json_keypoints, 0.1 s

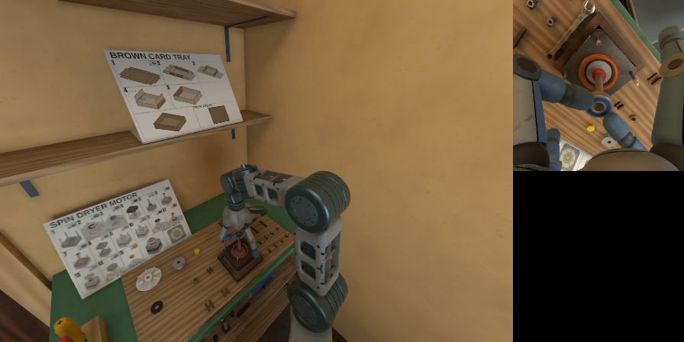R 496 9 157, 0 0 -100, -34 94 0, 22, tips 0 -20 127, 98 0 156, 0 20 128, -98 0 156. Base. Camera 24 129 731, 80 -33 -50, -38 -93 0
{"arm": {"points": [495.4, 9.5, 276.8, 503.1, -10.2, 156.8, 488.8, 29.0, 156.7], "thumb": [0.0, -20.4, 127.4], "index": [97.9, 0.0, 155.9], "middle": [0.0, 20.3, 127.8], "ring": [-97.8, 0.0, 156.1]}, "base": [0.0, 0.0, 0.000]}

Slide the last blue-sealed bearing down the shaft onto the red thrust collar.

{"arm": {"points": [495.4, 9.5, 271.7, 500.6, -3.3, 151.7, 491.3, 22.1, 151.7], "thumb": [0.0, -15.3, 123.4], "index": [97.5, 0.0, 156.1], "middle": [0.0, 11.4, 120.8], "ring": [-97.7, 0.0, 156.2]}, "base": [0.1, 0.0, 0.000]}
